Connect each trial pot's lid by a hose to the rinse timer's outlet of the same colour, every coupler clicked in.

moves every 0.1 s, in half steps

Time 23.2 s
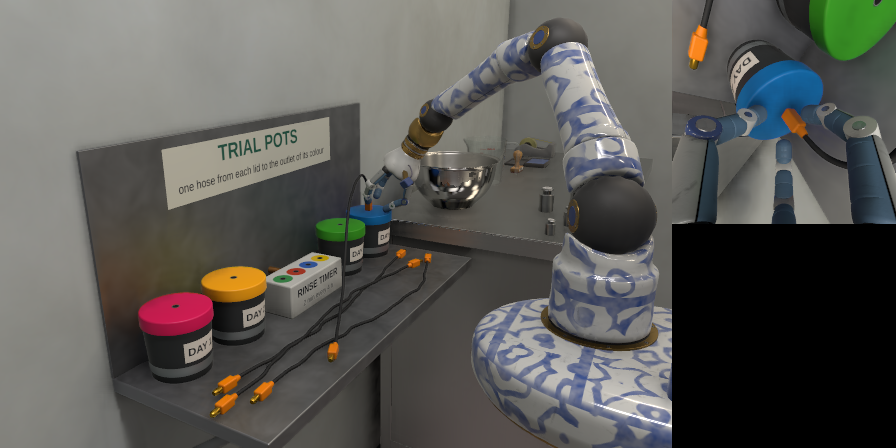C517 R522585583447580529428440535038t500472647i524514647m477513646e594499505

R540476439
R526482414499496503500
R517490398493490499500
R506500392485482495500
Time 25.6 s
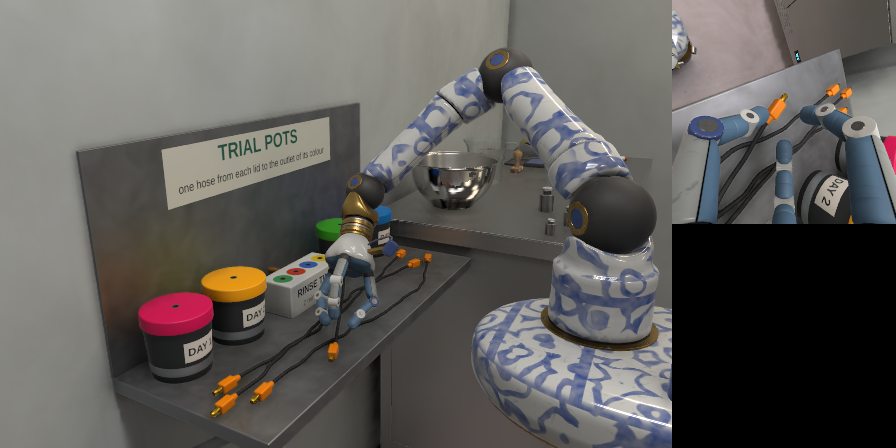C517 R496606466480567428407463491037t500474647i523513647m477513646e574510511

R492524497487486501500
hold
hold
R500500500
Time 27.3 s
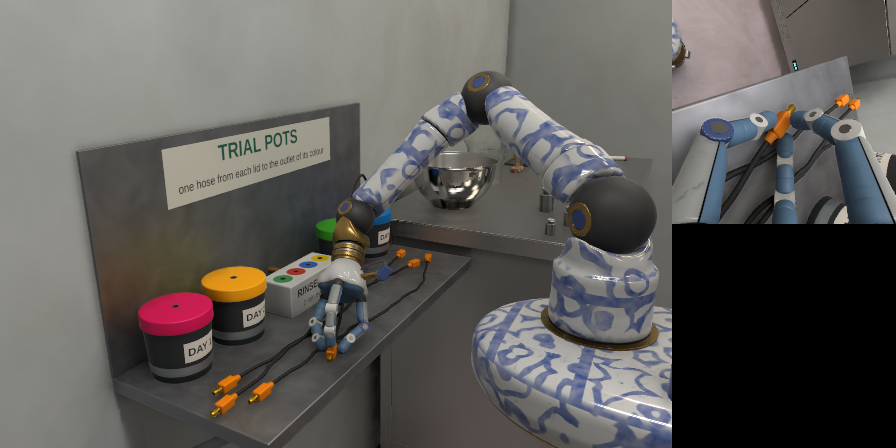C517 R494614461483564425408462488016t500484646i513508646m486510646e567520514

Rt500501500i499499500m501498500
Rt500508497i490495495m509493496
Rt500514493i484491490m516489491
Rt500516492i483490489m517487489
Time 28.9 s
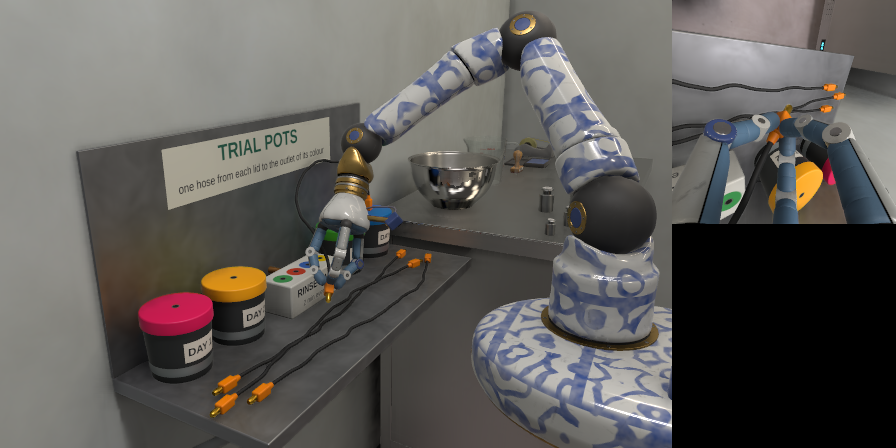C517 R494589475476585453427452451005t500486646i503502641m490510645e579495499

R495462578547478520500
R494470580546478518500
R491478584548478517500i493496496m515485489
R489486584550478517500
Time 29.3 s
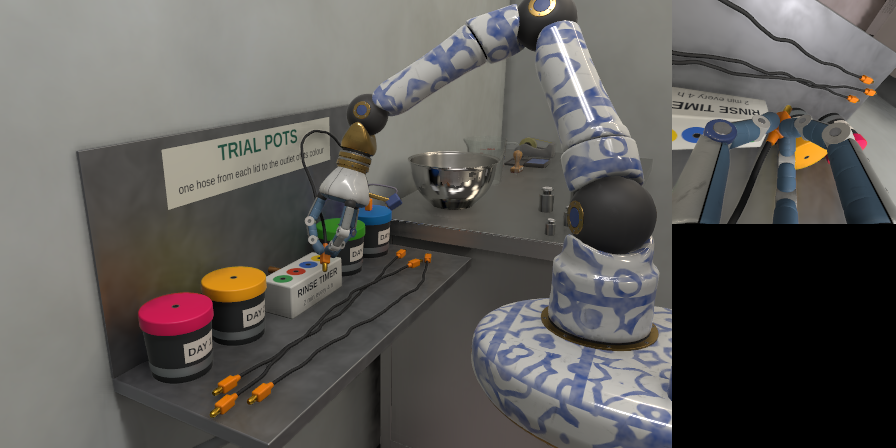C517 R492583493469593478444464426005t500486646i503502641m490510645e583488492

R486494583551478514500
R482500583550478512500m515484488
R478508578549478510500
R476514568549476508500
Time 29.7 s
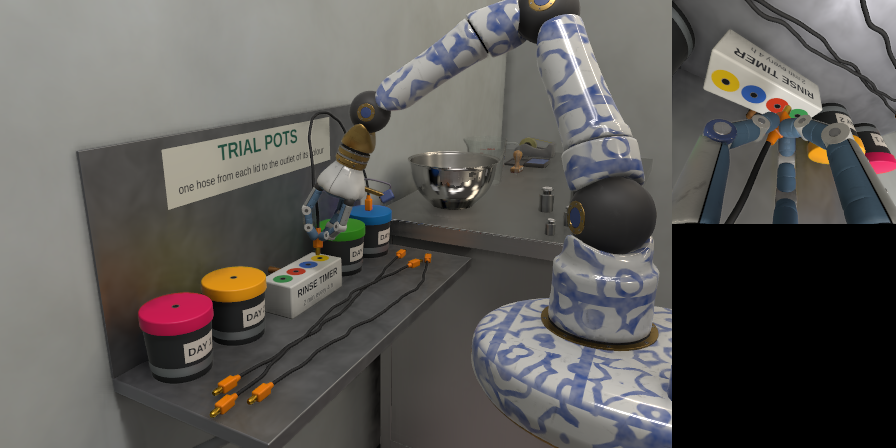C517 R488583511462592506460489409005t500486646i503502641m490510645e581486488

R475518551551474508500
R477520535550474506500
R482516518540478503500
R489510509529484503500i494497496m514483488
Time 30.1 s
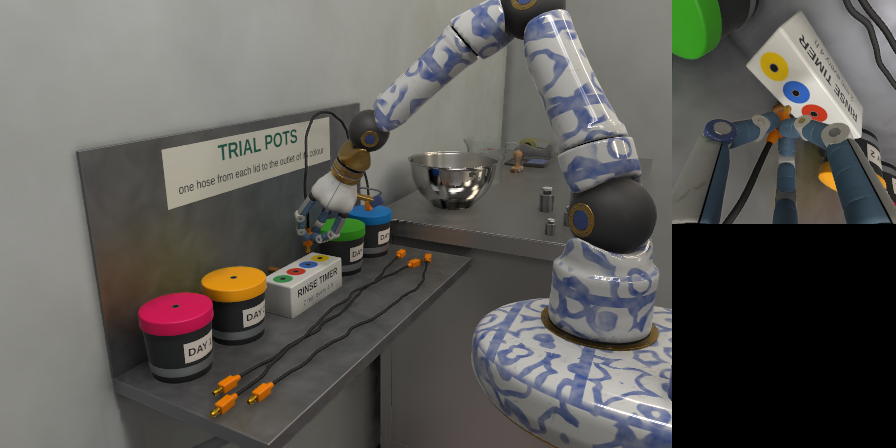C517 R483587520455585527477519404005t500486646i503502641m490510645e573484481

R495504504518492501500
Rt500513493i496498498m512484490
Rt500511495i499500500m509486493
hold
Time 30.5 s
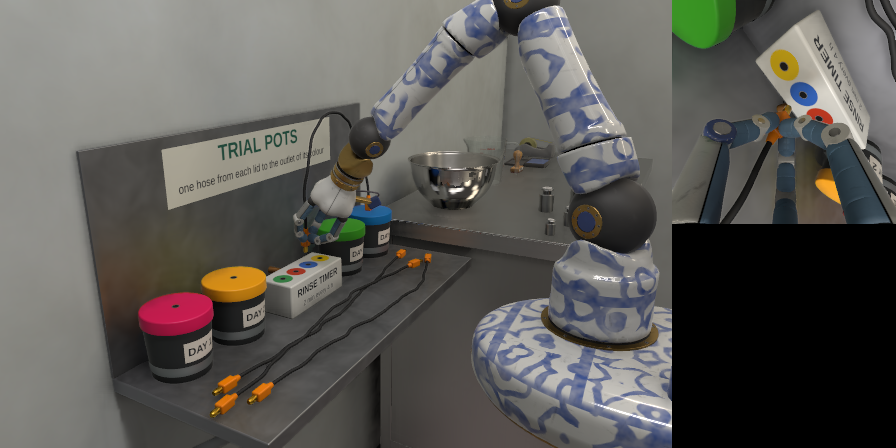C517 R483587520454582532480526405005t500486646i503502641m489509645e570482477

Rm509486492
R500500500i499500500
R504508498497500499500
R507518497492500497500
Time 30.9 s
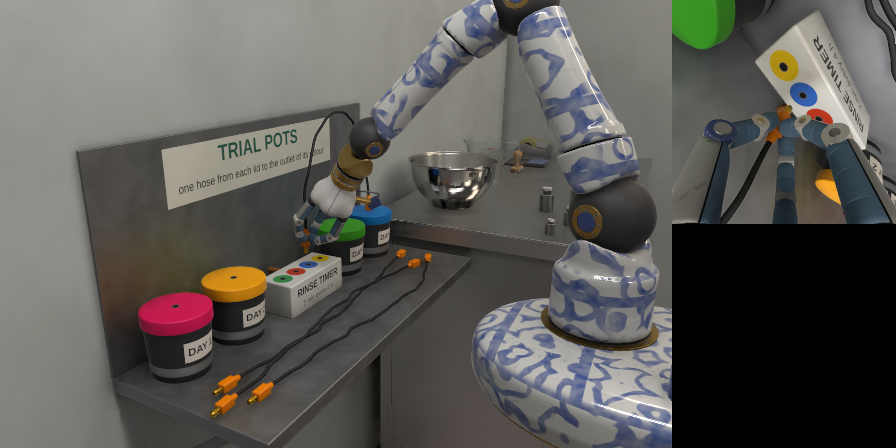C517 R483588520454583532480526405005t500486646i503502642m489509645e569483477

R509522496490500496500t500512493i499500499m509485491
R506522500490498496500
R502518499491498495500t500513493i498499499m510485491
R497512499
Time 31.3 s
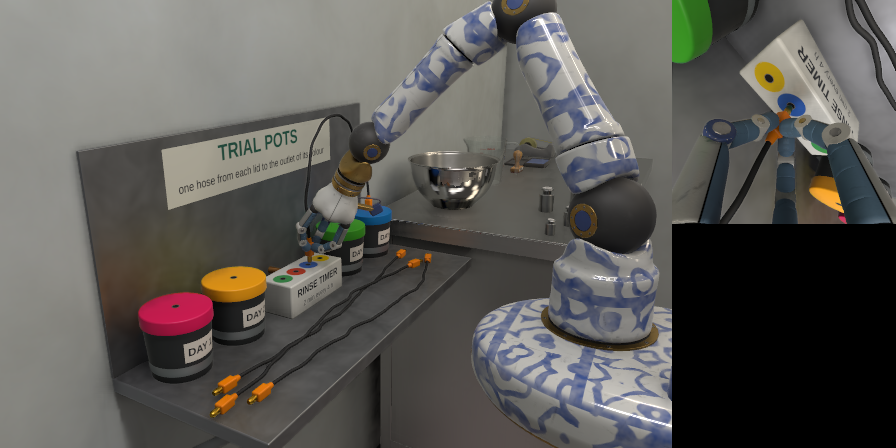C517 R484592520457586526482520404005t500486646i503502641m489509645e571486483

R497510499m511484491
R496510500i498499499
R498512501
R500514500
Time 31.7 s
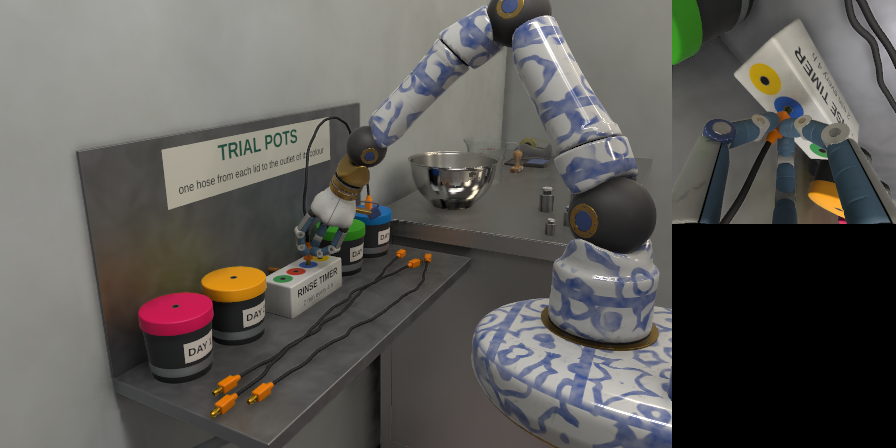C517 R483594520457587525482519404005t500486646i503502641m489509645e569487484

R502512499t499514493i497498499m512484490
Rt499516491i495497497m514483488
Rt499516491m514482488
Rt499516491
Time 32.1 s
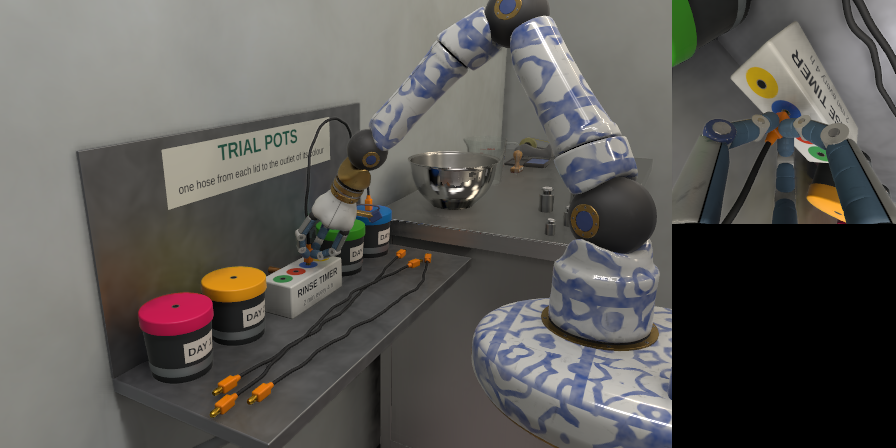C517 R484596520457587525482519404005t500486646i502501641m489509645e569487484

Rt499516491
hold
R500506500t499521488i491494493m520480483
R500510500t499527483i484490486m527476475
R498514501t499527482i483490486m527476474
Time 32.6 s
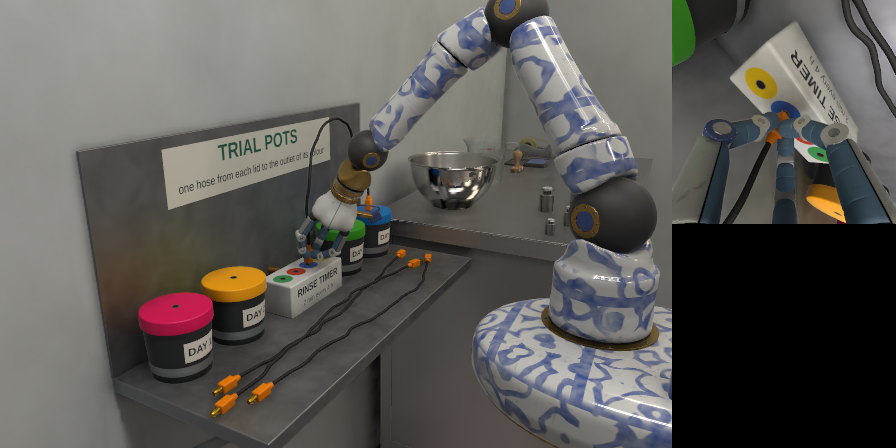C517 R484596519457586526482519404004t500486646i502501641m489508645e568487484

R499516503t499527482
R499518503t499527482m527476474
R498520501
R498520501
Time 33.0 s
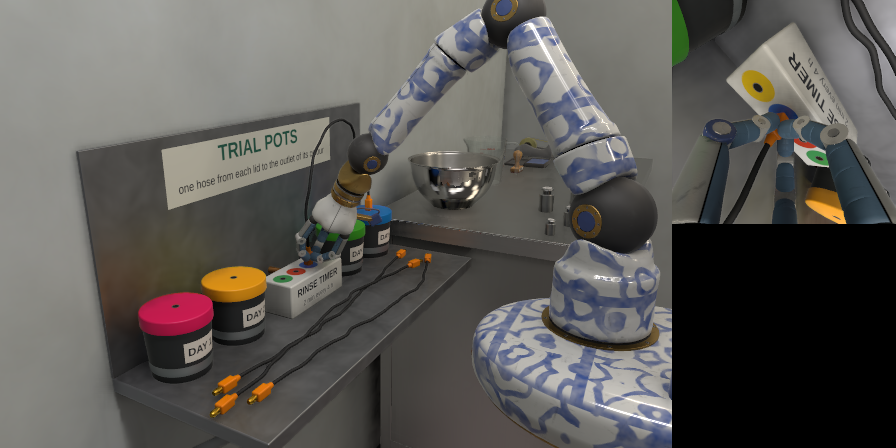C517 R484597519457586526482520404003t500487645i501501640m489508645e567487484

R499524503t500525484i481489482m530481475
R499528503
R497528503i485490486m527480476
R498500501t500517489i495495497m517484484
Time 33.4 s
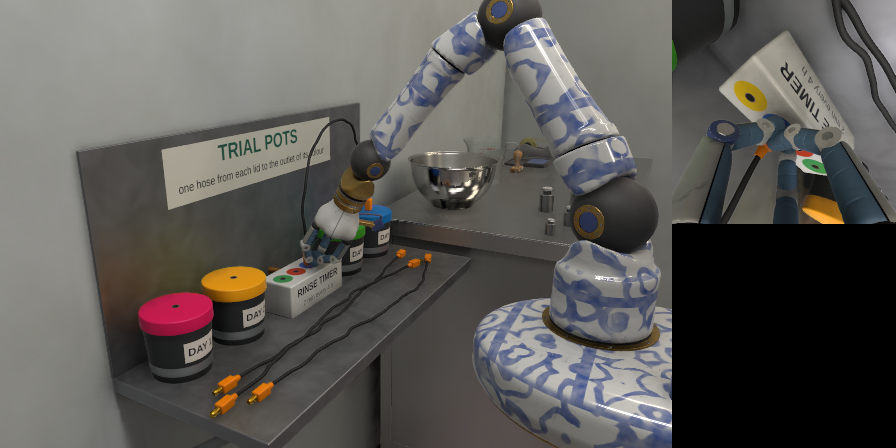C517 R485600519457586526482519404000t500492642i491496630m499505640e565488483

Rt500517489i497497500
Rt500515491i499499503m514487487
Rt500511493i503501505m509489491
Rt500507496i507504508m505491495
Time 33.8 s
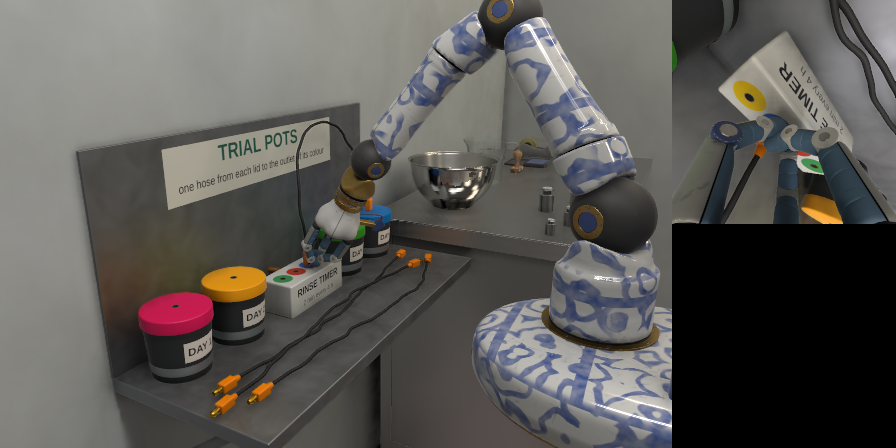C517 R485600519457587526482519404000t500494642i489494629m501505639e566487483

Rt500503498i511506510m500494498
Rt500499500i514508512m495497501
R494500502t500493504i521513517m487502507
R496496502t500503503i520512516m493499506
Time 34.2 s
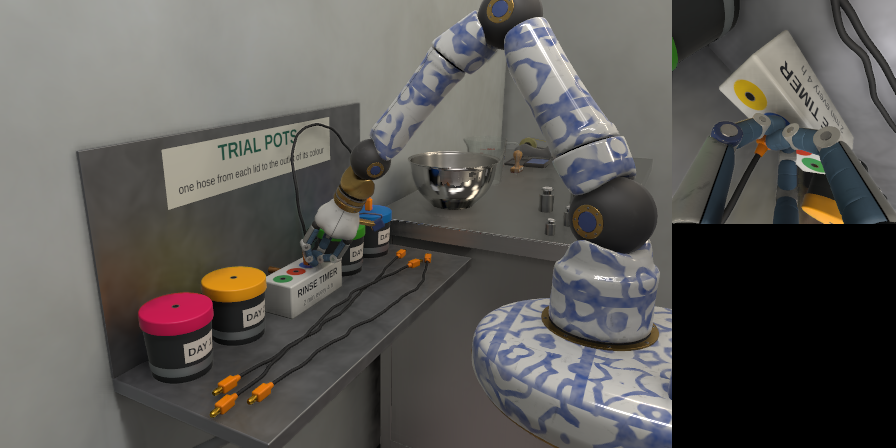C517 R485600519457587526482519404001t500492643i491496632m496507643e566487483

Rt500504503m496498504
R495498504m502495501
Rm504493499
Rm505492499
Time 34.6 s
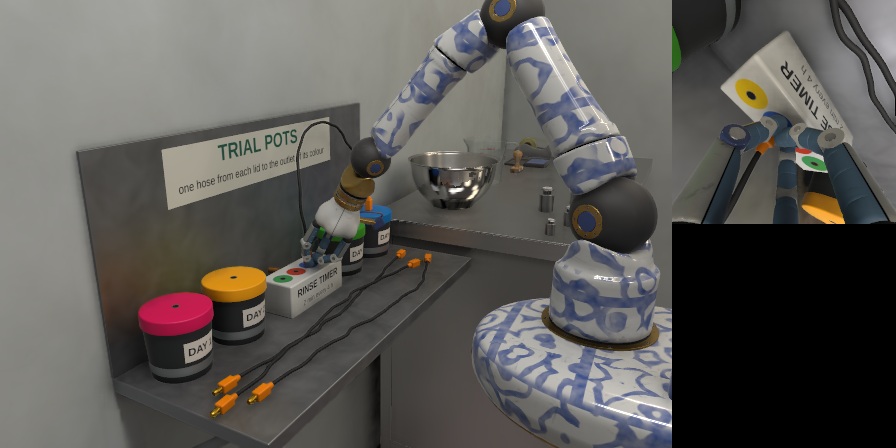C517 R485599519457587525482519404001t500495647i494502636m491510648e566487483

Rt500508496i509500506m510489493
Rt500518489i498493498m523482481
Rt500527480i488488488m533476467
Rt500529479i488488488m534476467
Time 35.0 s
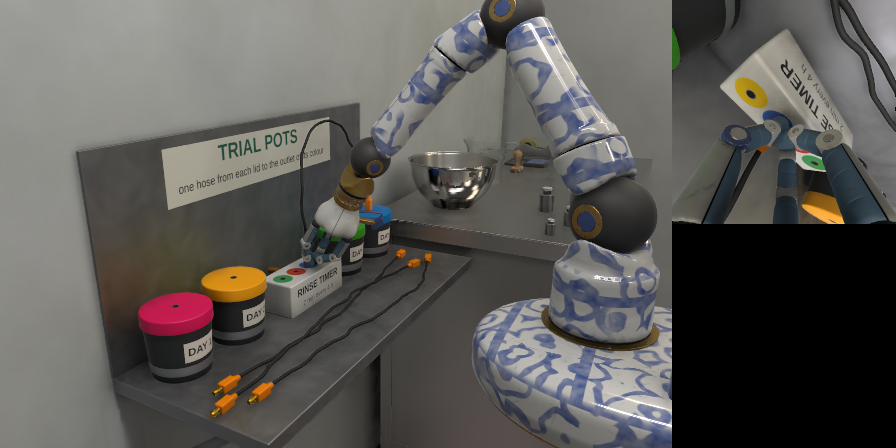C517 R485599519457587525482519403000t500498645i490500633m496508646e566487483

R499500503t500526482i492492492m529479471
R502496499t500511491i503499501m515484484
R505492496t500488500i522509511m493495498
R511488491t500477502i533515515m479502502
